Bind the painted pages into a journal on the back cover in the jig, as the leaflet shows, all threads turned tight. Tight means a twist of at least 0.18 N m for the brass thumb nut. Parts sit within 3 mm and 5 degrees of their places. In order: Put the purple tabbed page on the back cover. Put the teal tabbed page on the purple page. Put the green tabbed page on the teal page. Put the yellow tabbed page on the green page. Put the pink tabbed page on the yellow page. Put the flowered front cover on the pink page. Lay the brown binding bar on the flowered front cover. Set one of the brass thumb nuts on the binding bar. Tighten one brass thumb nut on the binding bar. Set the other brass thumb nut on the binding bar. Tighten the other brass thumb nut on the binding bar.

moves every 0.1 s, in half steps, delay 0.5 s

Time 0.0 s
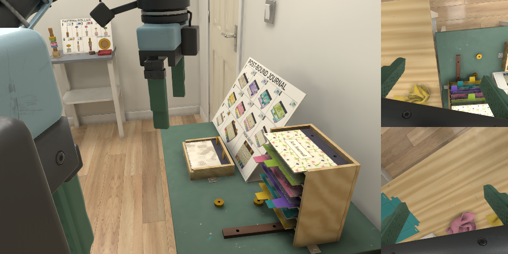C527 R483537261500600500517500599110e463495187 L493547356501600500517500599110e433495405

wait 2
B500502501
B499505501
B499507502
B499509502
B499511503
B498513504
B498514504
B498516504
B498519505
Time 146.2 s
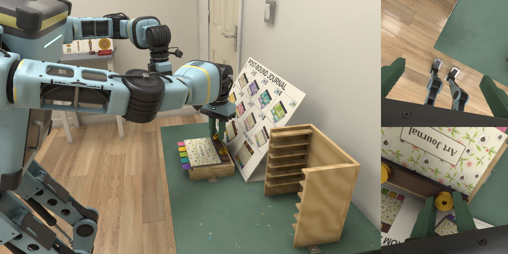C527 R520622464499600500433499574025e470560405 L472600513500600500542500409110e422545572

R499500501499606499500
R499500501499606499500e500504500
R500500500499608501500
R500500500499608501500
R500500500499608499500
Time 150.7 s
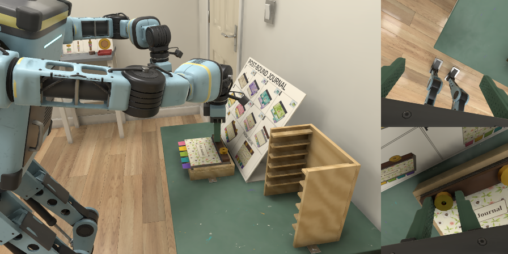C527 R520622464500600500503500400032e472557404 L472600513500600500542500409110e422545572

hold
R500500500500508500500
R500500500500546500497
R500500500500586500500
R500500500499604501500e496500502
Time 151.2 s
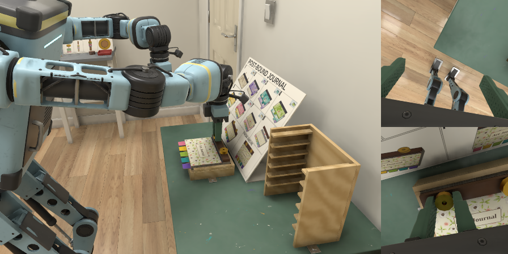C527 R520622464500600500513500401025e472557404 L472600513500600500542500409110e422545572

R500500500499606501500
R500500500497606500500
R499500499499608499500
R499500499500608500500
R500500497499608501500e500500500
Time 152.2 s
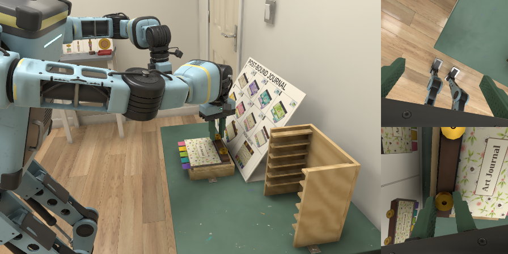C527 R520622464500600501407500464025e471559404 L472600513500600500542500409110e422545572

R500500500499606499500
R500500500497606500500
R499500501499606501500
R499500501500608500500
R500500500500608500500
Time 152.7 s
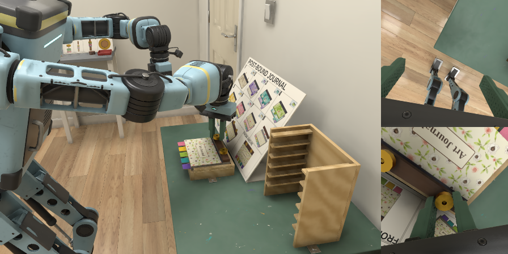C527 R520622464499600500420499560025e470560405 L472600513500600500542500409110e422545572

R500500500499608501500e499502501
R500500500497606500500
R500500500499608499500
R499500501500608500500
R500500500500608500500
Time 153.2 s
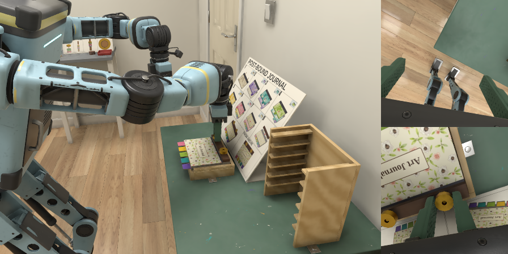C527 R520622464499600500507500600025e470561405 L472600513500600500542500409110e422545572

R500500500499608501500e497502503
R500500500499606501500
R500500500497600500500
R499500501500564500500
R500500500500522500500
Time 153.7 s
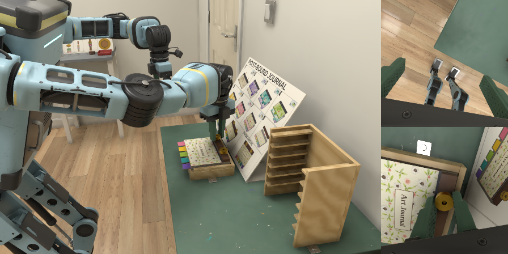C527 R520622464499600500588500547025e469563406 L472600513500600500542500409110e422545572

hold
hold
R500500500500482500507
R500500500500460500500
R500500500500432500500
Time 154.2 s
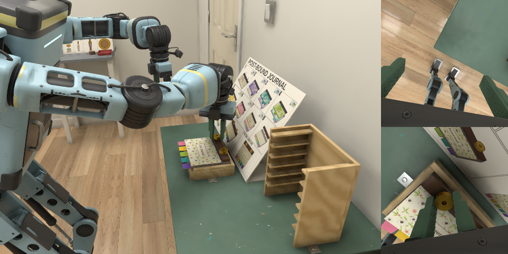C527 R520622464499600500593501463025e468565406 L472600513500600500542500409110e422545572

R500500500500408500500
R500500500501398501500e505490494
R500500500501398501500
R500498500503398500500
R500500500503396500500
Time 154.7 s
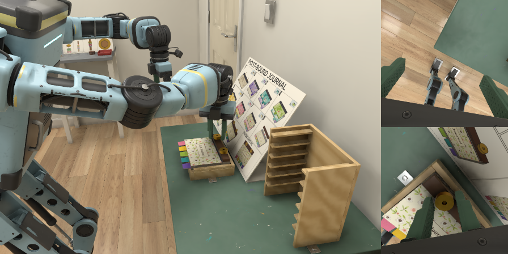C527 R520622464499600500597501474032e468564406 L472600513500600500542500409110e422545572

R501500499500394500500
R500500500500396500500e503488500
R499500501501396501500
R500500500503396500500
R500500500501396499500
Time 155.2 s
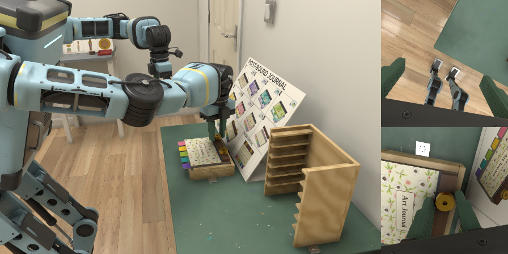C527 R520622464499600500579500561032e469563405 L472600513500600500542500409110e422545572

R500500497500396500500
R500500500500396500500
R499500501500396500500e503488500
R500500500501396501500
R501498499501396501500
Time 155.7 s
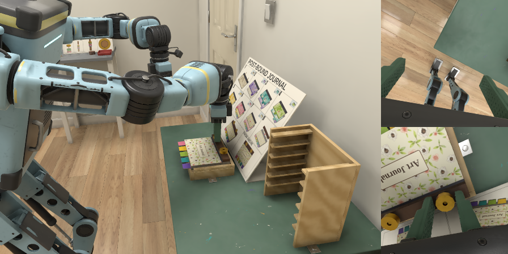C527 R520622464499600501493499600032e470561405 L472600513500600500542500409110e422545572

R500500500501396501500
R500500500501396499500
R500500500501396499500
R500500500500394500500
R499500501501394501500e501490501
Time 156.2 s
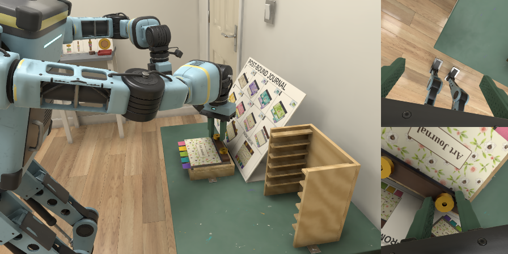C527 R520622464499600500414499550032e471559405 L472600513500600500542500409110e422545572

R500500500503396500500
R501500499501396499500
R500500500500396500500
R499500501500396500500
R499500501503404500500
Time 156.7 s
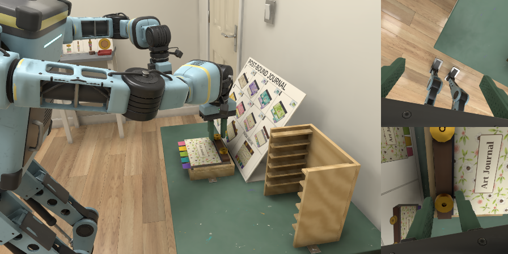C527 R520622464499600500410499456032e471558405 L472600513500600500542500409110e422545572

R500502500501440501500
R501500499500478500500
hold
R500500500500500500491
hold
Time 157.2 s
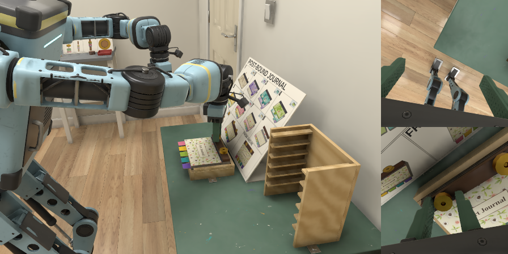C527 R520622464499600500486500401032e471557405 L472600513500600500542500409110e422545572

hold
hold
R500500500500508500500e503492500
R500500500500546500497
R500500500499588499500
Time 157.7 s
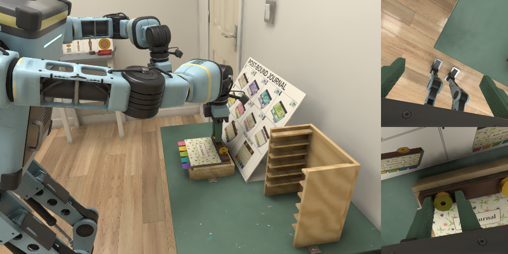C527 R520622464499600500513500401029e471557404 L472600513500600500542500409110e422545572

R500500500497608500500
R500500500499612501500
R500500500499612501500
R499500499497612500500e500500500
R499500499497612500500
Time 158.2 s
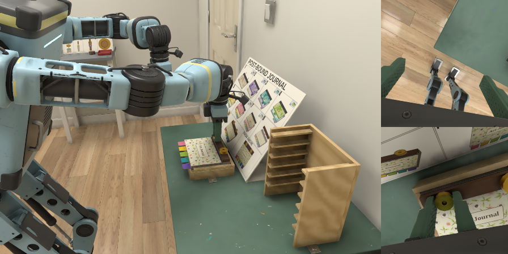C527 R520622464499600501499501400025e472556404 L472600513500600500542500409110e422545572

R500500497499612501500
R500500497500610500500
R500500500497610500500
R500500500499612501500e498500506
R499500499499612501500
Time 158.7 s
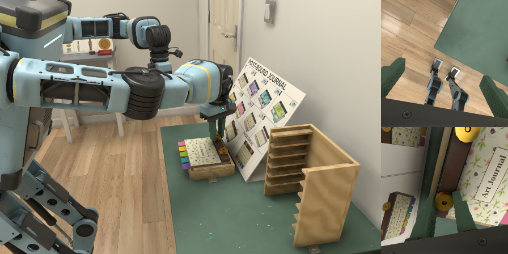C527 R520622464499600500414500449025e471558405 L472600513500600500542500409110e422545572

R499500499499612501500
R499500499497612500490
R500500500499610499500
R500500500500612500500e500502500
R500500500499612501500
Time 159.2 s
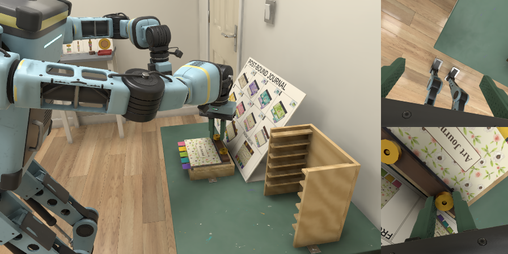C527 R520622464499600500413499549025e470559405 L472600513500600500542500409110e422545572

R500500500499612501500
R499500501497612500500
R499500501497612500500
R499500501499610501500e499504501
R497500500499612501500
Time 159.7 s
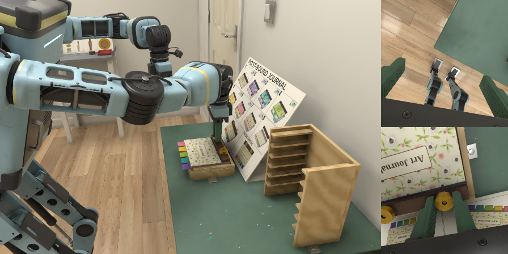C527 R520622464499600501498499600024e470561405 L472600513500600500542500409110e422545572

R499500499499612501500
R499500499499606501500
R499500501499568501500
R497500500499528501500
hold
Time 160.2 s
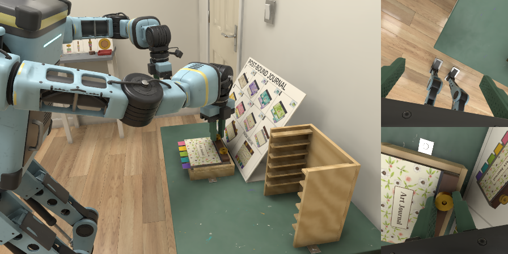C527 R520622464500600501585500553024e469563406 L472600513500600500542500409110e422545572

hold
R499500499500502500515
hold
hold
hold
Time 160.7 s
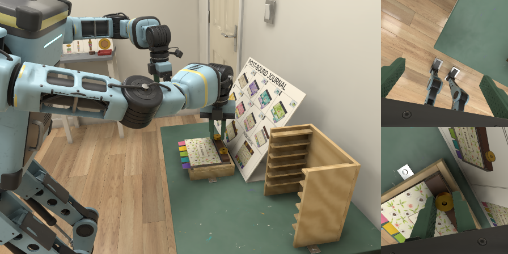C527 R520622464500600500599501486025e468564406 L472600513500600500542500409110e422545572

hold
hold
R499490501
R499478499
R498460490e511486478
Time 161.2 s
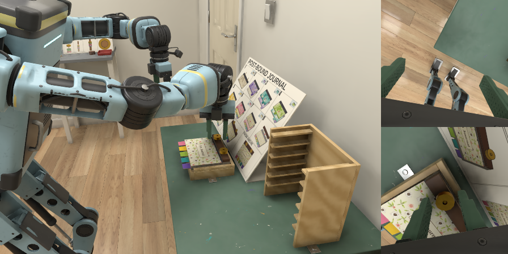C527 R520622464500600500599500484039e468564406 L472600513500600500542500409110e422545572

R493450478e517488459
R483448456
R473454434
R468456418
R466458411
R465462413
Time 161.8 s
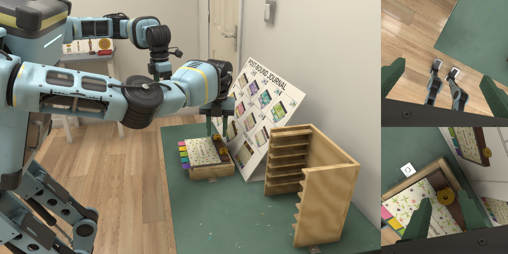C527 R519619463500600500599500484039e469563404 L472600513500600500542500409110e422545572

R468464421e497500419
R475474441
R485482460
R493492481
hold
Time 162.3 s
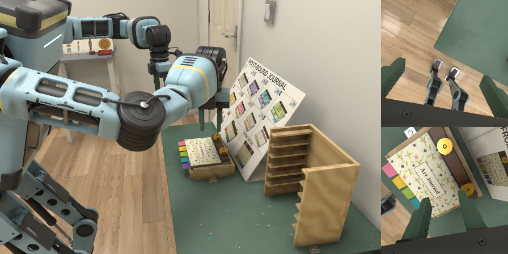C527 R512604445500600501599500484039e472566381 L472600513500600500542500409110e422545572

hold
hold
hold
hold
hold
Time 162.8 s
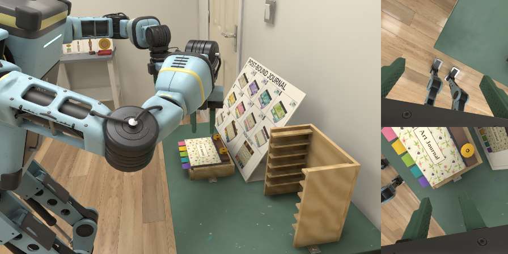C527 R507598431500600501599500484039e471566366 L472600513500600500542500409110e422545572

hold
hold
hold
hold
hold
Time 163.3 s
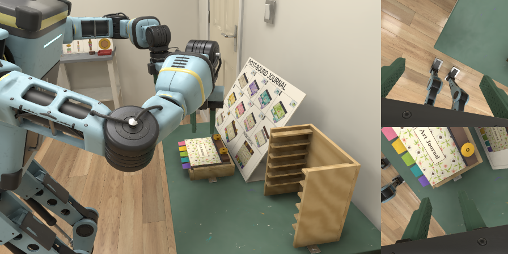C527 R507598431500600500599500484039e471566367 L472600513500600500542500409110e422545572

hold
hold
hold
hold
hold
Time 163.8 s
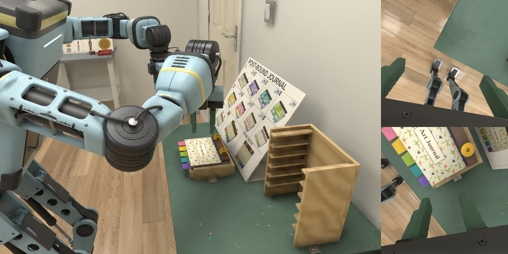C527 R507598431500600500599500484039e471566367 L472600513500600500542500409110e422545572

done
